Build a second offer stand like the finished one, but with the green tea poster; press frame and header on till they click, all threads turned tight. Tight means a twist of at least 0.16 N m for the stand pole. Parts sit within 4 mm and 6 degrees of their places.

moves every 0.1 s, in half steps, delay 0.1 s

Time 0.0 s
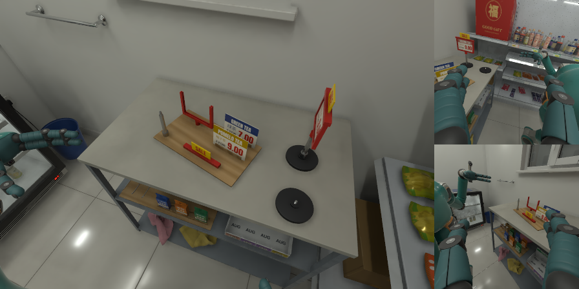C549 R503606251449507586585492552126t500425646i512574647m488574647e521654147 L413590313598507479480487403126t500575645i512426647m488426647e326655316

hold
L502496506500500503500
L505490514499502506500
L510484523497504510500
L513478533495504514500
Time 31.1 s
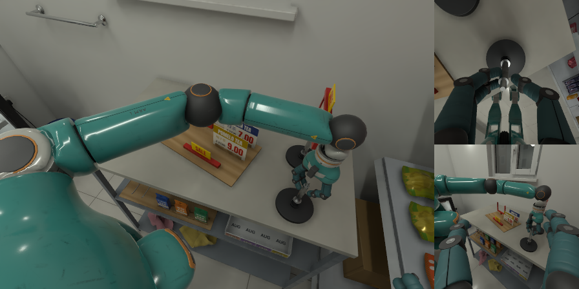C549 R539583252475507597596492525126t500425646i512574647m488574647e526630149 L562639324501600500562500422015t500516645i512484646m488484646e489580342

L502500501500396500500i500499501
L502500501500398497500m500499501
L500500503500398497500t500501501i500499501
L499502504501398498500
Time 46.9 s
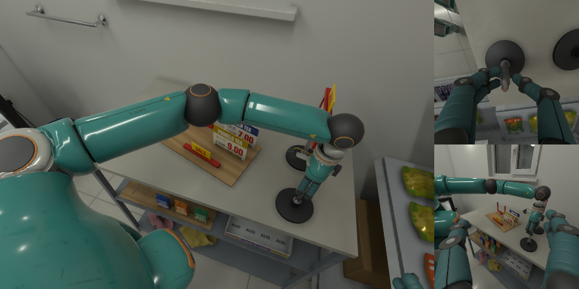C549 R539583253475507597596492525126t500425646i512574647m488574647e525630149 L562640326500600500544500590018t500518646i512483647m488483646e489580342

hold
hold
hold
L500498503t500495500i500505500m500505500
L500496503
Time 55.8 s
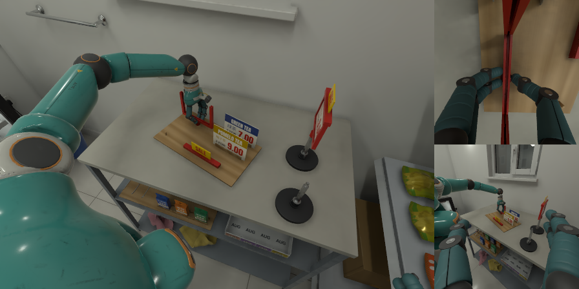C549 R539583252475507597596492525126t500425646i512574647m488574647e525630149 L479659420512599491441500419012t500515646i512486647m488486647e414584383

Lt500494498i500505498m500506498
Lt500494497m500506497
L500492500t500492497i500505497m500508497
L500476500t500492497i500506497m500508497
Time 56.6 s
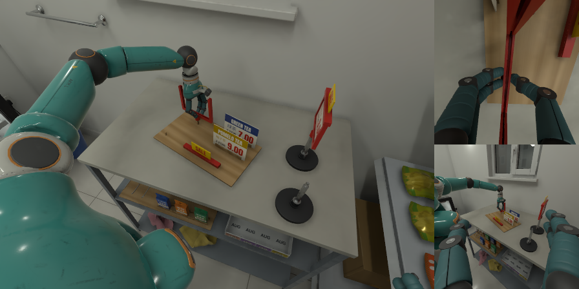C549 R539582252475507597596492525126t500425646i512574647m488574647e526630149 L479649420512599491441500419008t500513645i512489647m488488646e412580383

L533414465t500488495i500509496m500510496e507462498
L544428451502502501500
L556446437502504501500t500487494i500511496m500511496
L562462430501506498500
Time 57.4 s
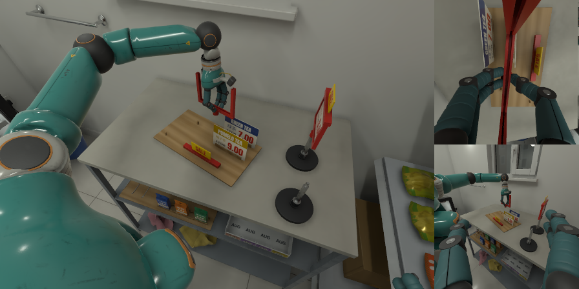C549 R539583253475507597596492525126t500425646i512574647m488574647e526630149 L500625396511599492436501423007t500513645i512489647m488488647e421571383

L567490423500506500500t500482492i500514494m500515494e559496492
L567488423500506500500
L567488423501506498500t500481491i500516493
L566490422501504498500t500480490i500516492m500516493
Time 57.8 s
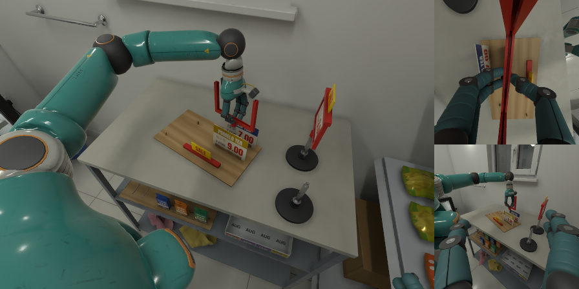C549 R539582253475507597596491525126t500425646i512574647m488574647e526630149 L515622378512599492433502426006t500512645i512489647m488488647e434571381

L566488422501504498500
L567488423501506498500t500479489i500518492m500518492
L567490423500506497500
L566490422500506497500t500478488i500518491m500519491
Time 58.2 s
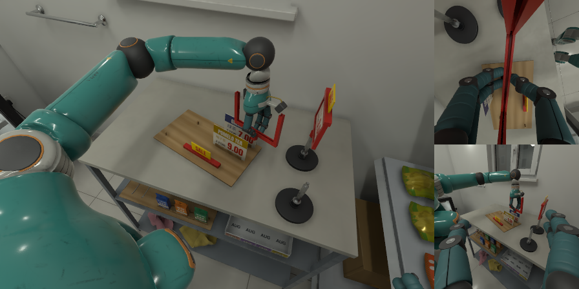C549 R539583253475507597596492525126t500425646i512574647m488574647e526630149 L530620361512599492430503429006t500512645i512489646m488488647e450571376

L567488423501504498500t500477487i500519490
L567488423501504498500
L566490422501506498500t500476486i500520490m500521490
L566490422501506498500
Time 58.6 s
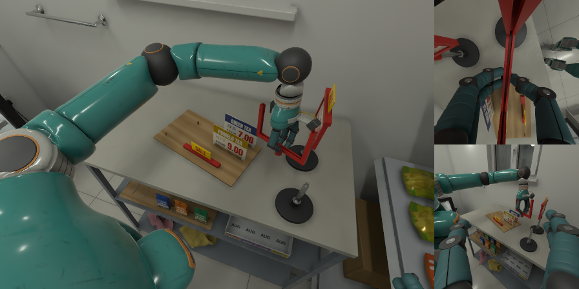C549 R539583253475507597596492525126t500425646i512574647m488574647e526630149 L545617344513599492428504431006t500512645i512489646m488489647e466570367

L565494427501506498500t500474485i500522489m500522489
L560502433501506498500
L539520454
L517532480t500473484i500523488m500524488
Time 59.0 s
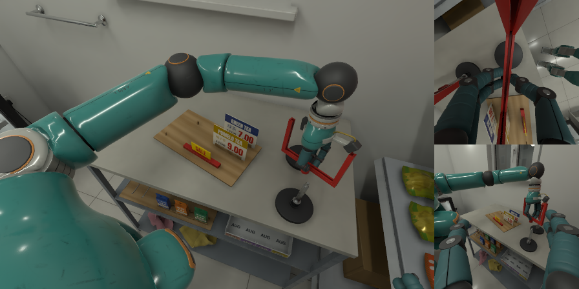C549 R539583252475507597596492525126t500425646i512574647m488574647e526630149 L560617326513599492424504435006t500512645i512489646m488489647e483570351

L504524495500500497500
Lt500471483i500524487m500525487
hold
Lt500470481i500526486m500526486
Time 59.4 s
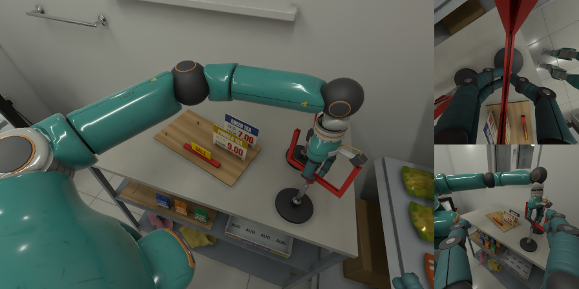C549 R539583253475507597596492525126t500425646i512574647m488574647e526630149 L561621325514599492424505435006t500512645i512489646m488489647e483572351

L500500500502500501500
L502504501503500505500
L503508500505500510500t500469480i500527485m500528485
L504512498506500508500t500468479i500528484
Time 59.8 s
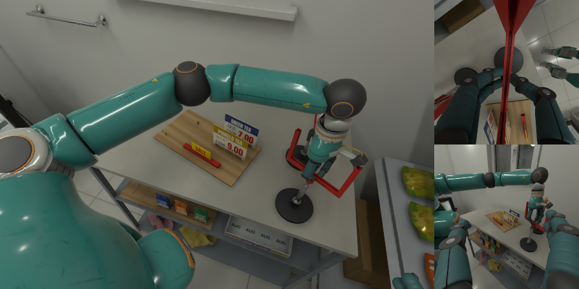C549 R539583253475507597596492525126t500425646i512574647m488574647e526630149 L561622325511599494424504435005t500511644i512489646m488489647e484572350

L503516500506500505500
L500518500505500504500t500467478i500529484m500529484
L500518500
L500516500t500466477i500530483m500530483
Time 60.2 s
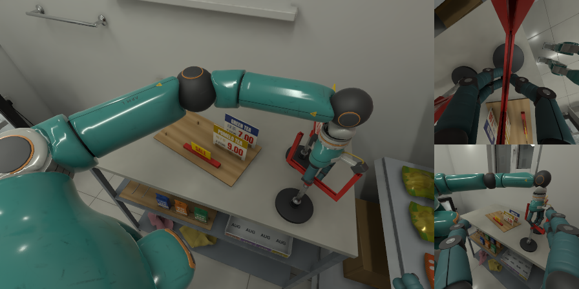C549 R539583252475507597596492525126t500425646i512574647m488574647e526630149 L562625325507600498424504435005t500511644i512489646m488489647e486572346

L500514500
L500508500
hold
hold
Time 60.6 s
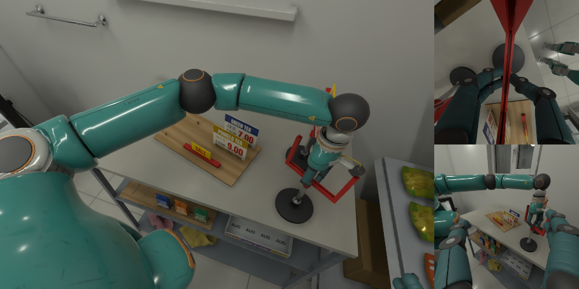C549 R539583252475507597596492525126t500425646i512574647m488574647e526630149 L562628325507600498424504435005t500511644i512489646m488489647e487574346

L500502500
L500506500
L500510500
L500510500
L500510500
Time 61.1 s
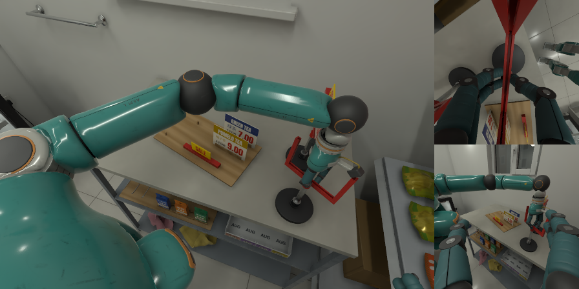C549 R539583252475507597596492525126t500425646i512574647m488574647e526630149 L562629325507600498424504435005t500511644i512489646m488489647e486575347

L500516500
L500520500499500502500
L500524500
L500528500
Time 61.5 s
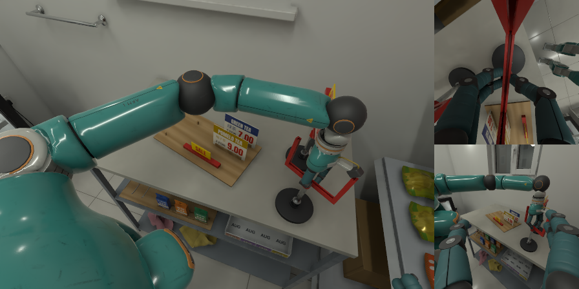C549 R539583252475507597596492525126t500425646i512574647m488574647e525630149 L562629325508600497424504435005t500511644i512489646m488489646e486575347

L500532500
L500536500
R504502501 L502502501500500500500
hold
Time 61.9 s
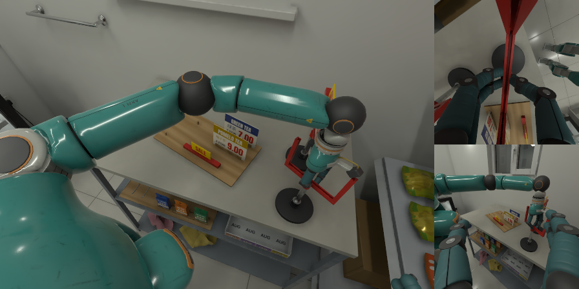C549 R539583252475507597596492525126t500425646i512574647m488574647e525630149 L562629325507600497424504435004t500510643i512490646m488489646e486575346

R502496501
hold
hold
hold
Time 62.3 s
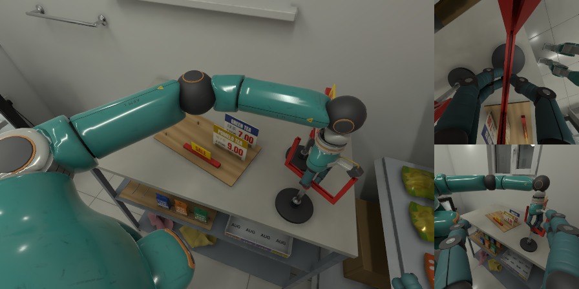C549 R539583252475507597596491525126t500425646i512574647m488574647e526630149 L562629325507600497424503435004t500511644i512490646m488489646e486575347

L500498500
L498496499
Lt500466476
hold
L500496500
hold
Lt500473484i500522489m500523489
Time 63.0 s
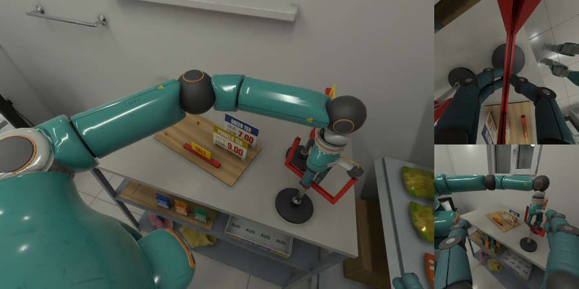C549 R539583253475507597596492525126t500425646i512574647m488574647e526630149 L562629325507600497424504435004t500511644i512490646m488489646e486575347

L500494500502502501500t500490496i500508497m500508497
Lt500501500i500499500m500499500
L500494500500500500500t500502500i500498500m500498500
L500492500t500502499i500498499m500497499
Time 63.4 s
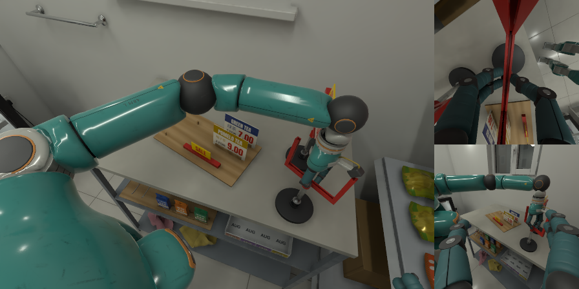C549 R539583253475507597596491525126t500425646i512574647m488574647e526630149 L562629325507600498424504435008t500513645i512488647m488487647e486575347

L500480500t500502499i500497499m500497499
L500464500t500510500i500490500m500491500
L500438500
L500414500t500507501
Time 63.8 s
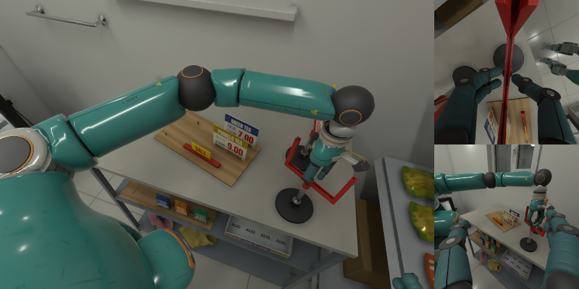C549 R539583253475507597596492525126t500425646i512574647m488574647e525630149 L562622325507600497424504435020t500519644i512482646m488482646e486572346

L500402500m500497500
L500400506
L498404521
L494414542498498499500
